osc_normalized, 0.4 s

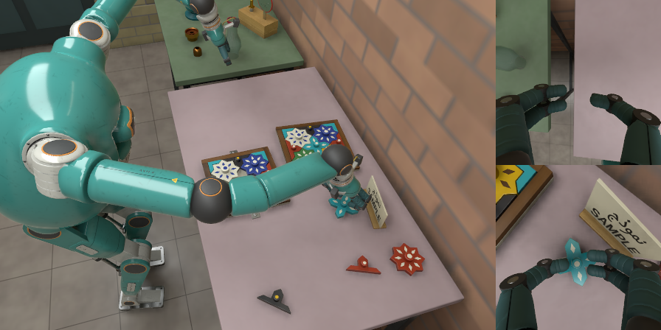R 747 -236 874, 35 14 -93, 67 -73 14, 23, tips 0 -21 129, 12 19 131, -12 19 131. L 477 334 965, 30 15 -94, 10 -99 -12, 30, tips 0 24 129, 12 -23 131, -12 -23 130. Camera 386 -784 1742, 9 63 -77, 99 -14 1

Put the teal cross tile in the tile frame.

[0.001, 0.005, -0.100, 0.000, 0.000, 0.000, 0.80, 0.000, 0.033, -0.001, 0.000, -0.030, -0.001, 0.000, -0.029, -0.001, 0.000, 0.000, 0.000, 0.000, 0.000, 0.000, 0.52, 0.000, 0.000, 0.000, 0.000, 0.000, 0.000, 0.000, 0.000, 0.000]
